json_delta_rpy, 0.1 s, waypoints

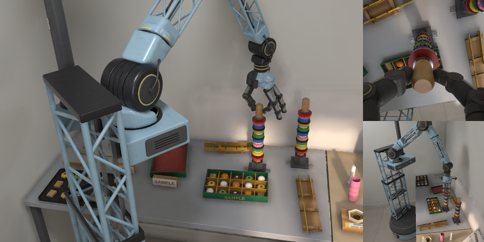R 700 154 1090, 0 0 -100, 46 -89 0, 25, tips 0 -26 176, 30 95 176, 0 22 178, -30 96 176. Base. Camera -409 -1048 2009, 44 74 -51, 84 -54 -6

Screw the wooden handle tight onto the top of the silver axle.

{"arm": {"position": {"x": -1.7, "y": 1.1, "z": 0.0}, "rotation": {"roll": 0.1, "pitch": 0.1, "yaw": -49.9}, "grip": 0.07, "thumb": {"thumb_x": 0.0, "thumb_y": 14.5, "thumb_z": -5.0}, "index": {"index_x": 0.0, "index_y": 0.6, "index_z": -0.7}, "middle": {"middle_x": 0.0, "middle_y": -21.2, "middle_z": -8.9}, "ring": {"ring_x": 0.0, "ring_y": -0.1, "ring_z": 0.1}}, "base": {"forward": -0.3, "left": 0.0, "turn_left": 0.0}}
